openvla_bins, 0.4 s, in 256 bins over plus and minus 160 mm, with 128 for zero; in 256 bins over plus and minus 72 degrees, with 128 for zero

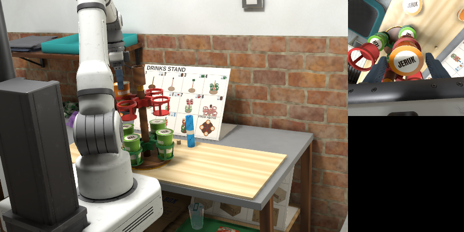R -192 -116 1680, 12 95 29, -10 -28 96, 75. Camera 714, -8 -94 -32

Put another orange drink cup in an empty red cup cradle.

101 100 120 128 121 124 174
